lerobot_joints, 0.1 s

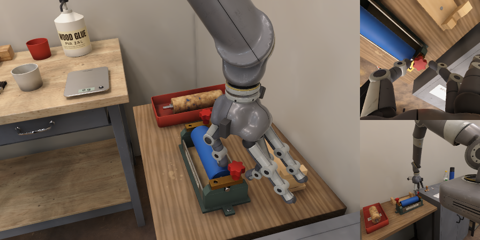R joints -6 48 -20 100 15 41 17, 610 -88 122, 0 0 -100, 56 -83 0, 44, tips 0 -35 176, 30 125 157, 0 32 178, -30 125 157. Torso joints 943. Base. Camera 389 -478 564, 21 79 -58, 95 -30 -7
{"j1.pos": -6.2, "j2.pos": 48.4, "j3.pos": -19.7, "j4.pos": 100.3, "j5.pos": 14.8, "j6.pos": 41.4, "j7.pos": 16.8, "grip.pos": 29, "thumb_x.pos": 0.0, "thumb_y.pos": -35.1, "thumb_z.pos": 176.2, "index_x.pos": 30.3, "index_y.pos": 124.7, "index_z.pos": 157.1, "middle_x.pos": 0.0, "middle_y.pos": 32.3, "middle_z.pos": 177.9, "ring_x.pos": -30.3, "ring_y.pos": 124.7, "ring_z.pos": 156.9, "t1.pos": 942.6, "forward.pos": 0.0, "left.pos": 0.0, "turn_left.pos": 0.0}

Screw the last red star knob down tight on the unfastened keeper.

{"j1.pos": -0.7, "j2.pos": 47.3, "j3.pos": -12.6, "j4.pos": 100.2, "j5.pos": 6.4, "j6.pos": 39.7, "j7.pos": -3.9, "grip.pos": 29, "thumb_x.pos": 0.0, "thumb_y.pos": -35.2, "thumb_z.pos": 176.1, "index_x.pos": 30.3, "index_y.pos": 124.0, "index_z.pos": 157.7, "middle_x.pos": 0.0, "middle_y.pos": 32.7, "middle_z.pos": 177.9, "ring_x.pos": -30.3, "ring_y.pos": 124.6, "ring_z.pos": 157.0, "t1.pos": 942.6, "forward.pos": 0.0, "left.pos": 0.0, "turn_left.pos": 0.0}
